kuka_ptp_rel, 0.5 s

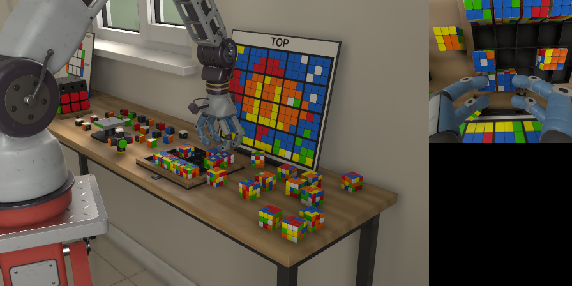R joints 58 43 105 0 32 -79, 571 -471 833, 0 0 -100, 93 35 0, 35, tips 18 -25 130, 18 25 131, -18 25 130, -18 -26 131. Torso joints 415. Base. Camera -568 -62 1286, 89 -31 -34, -34 -94 -2

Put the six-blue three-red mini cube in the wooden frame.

PTP_REL {A1 11.42, A2 -0.40, A3 -1.06, A4 -0.07, A5 1.51, A6 -8.80}
GRIP(34.6)
SET_middle({middle_x 0.0, middle_y 1.3, middle_z 0.1})
